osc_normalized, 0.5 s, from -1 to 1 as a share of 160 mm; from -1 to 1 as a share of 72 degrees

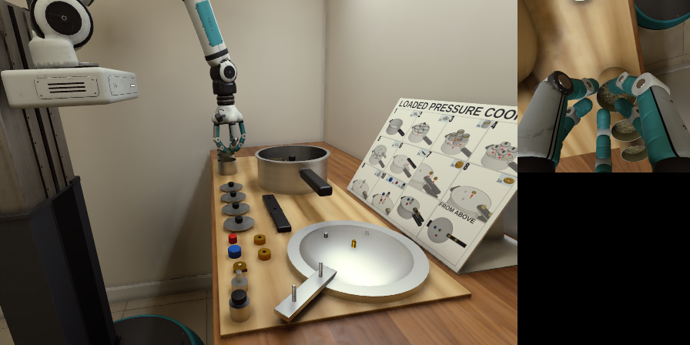R 444 188 109, 1 0 -100, -30 96 0, 30, tips 0 -23 146, 21 -7 146, 13 18 146, -14 19 146, -22 -7 147. Base. Camera 375 -828 328, 16 94 -30, 98 -18 -4

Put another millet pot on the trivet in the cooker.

[-0.006, -0.001, -0.089, 0.000, 0.003, -0.002, 0.63, 0.000, 0.000, 0.000, 0.000, 0.000, 0.000, 0.000, 0.000, 0.000, 0.000, 0.000, 0.000, 0.000, 0.000, 0.000, 0.000, 0.000, 0.000]
